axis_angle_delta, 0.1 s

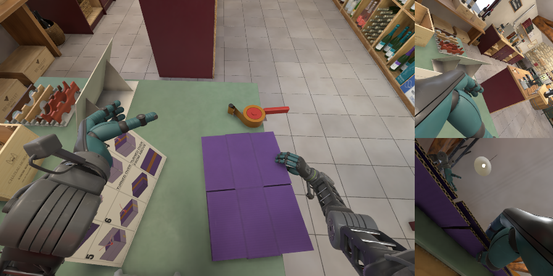R 400 -455 6, 75 62 -22, 15 17 97, 7, tips 15 38 124, 20 60 124, 4 59 125, -13 58 122. L 512 6 461, 48 -85 -22, -79 -53 31, 96, tips 15 12 123, 21 -106 124, 4 -106 125, -13 -107 122. Base. Head -25 58. Camera 222 -29 754, 48 -22 -85, -42 -91 0

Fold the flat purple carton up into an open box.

right position: 0.0 0.0 -0.1; rotation: 0.32 0.94 -0.13 0.4; gripper: 0.0; thumb: 0.5 3.6 -2.1; index: 0.0 -1.8 -0.8; middle: 0.1 -1.4 -0.7; ring: 0.1 -0.6 -0.2
left position: 0.0 0.0 0.0; thumb: 0.0 0.0 0.0; index: 0.0 0.0 0.0; middle: 0.0 0.0 0.0
base: 0.0 0.0 0.0
